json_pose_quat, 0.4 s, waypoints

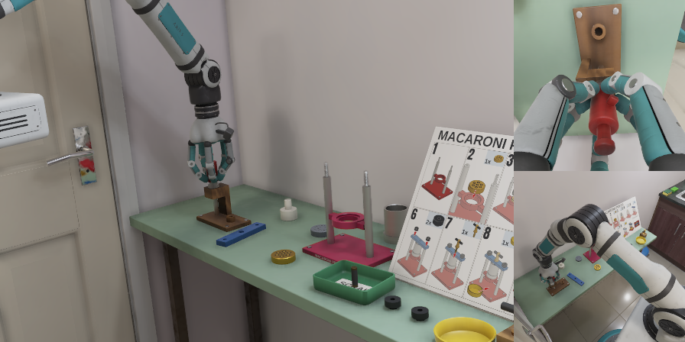R 666 16 117, 0 -1 -100, -33 94 -1, 23, tips 0 -14 146, 16 -6 146, 14 18 146, -12 18 146, -15 -5 146. Camera -460 -1169 542, 71 66 -25, 66 -75 -9
{"arm": {"position": [0.666, 0.016, 0.117], "rotation": [0.001, -0.168, 0.986, -0.004], "gripper": 0.023, "thumb": [0.000, -0.014, 0.146], "index": [0.016, -0.006, 0.146], "middle": [0.014, 0.018, 0.146], "ring": [-0.012, 0.018, 0.146], "little": [-0.015, -0.005, 0.146]}}

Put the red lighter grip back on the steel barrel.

{"arm": {"position": [0.660, 0.017, 0.115], "rotation": [0.001, 0.271, 0.963, -0.002], "gripper": 0.009, "thumb": [0.001, 0.000, 0.138], "index": [0.001, 0.003, 0.137], "middle": [-0.001, 0.000, 0.132], "ring": [0.002, 0.002, 0.133], "little": [0.001, 0.001, 0.135]}}
